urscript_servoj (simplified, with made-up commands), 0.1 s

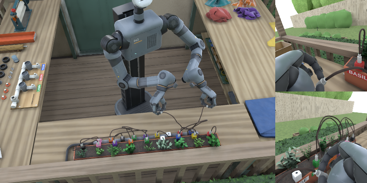R joints 17 -1 -33 105 -50 -109 112, 551 -145 202, 59 -6 -81, 6 -99 12, 0, tips 16 36 107, 25 57 109, 6 45 63, -14 43 56. L joints 24 42 -41 111 0 -71 100, 635 156 152, 40 -29 -87, -80 -57 -18, 0, tips 17 -35 107, 25 -58 109, 6 -45 63, -14 -43 56. Torso joints 734. Base. Camera 1157 -604 1412, -54 28 -80, 49 87 -3
right: servoj([0.3027, -0.0184, -0.5697, 1.8404, -0.8705, -1.9042, 1.9547])
right: rq_move(255)
right: set_thumb([0.016, 0.036, 0.107])
right: set_index([0.025, 0.057, 0.109])
right: set_middle([0.006, 0.045, 0.063])
right: set_ring([-0.014, 0.043, 0.056])
left: servoj([0.4271, 0.7254, -0.7196, 1.9375, -0.0047, -1.2438, 1.7431])
left: rq_move(255)
left: set_thumb([0.017, -0.035, 0.107])
left: set_index([0.025, -0.058, 0.109])
left: set_middle([0.006, -0.045, 0.063])
left: set_ring([-0.014, -0.043, 0.056])
set_torso([0.734])
set_base([0.000, 0.000, 0.0000])

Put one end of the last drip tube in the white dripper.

right: servoj([0.3156, -0.0222, -0.5082, 1.7903, -0.8607, -1.8129, 2.1060])
right: rq_move(254)
right: set_thumb([0.019, 0.043, 0.104])
right: set_index([0.024, 0.048, 0.103])
right: set_ring([-0.014, 0.043, 0.057])
left: servoj([0.4245, 0.6086, -0.7354, 1.9359, -0.0821, -1.2893, 1.8807])
left: set_thumb([0.019, -0.043, 0.104])
left: set_index([0.024, -0.049, 0.104])
left: set_middle([0.006, -0.045, 0.064])
left: set_ring([-0.014, -0.043, 0.057])
set_base([0.000, 0.000, 0.0003])
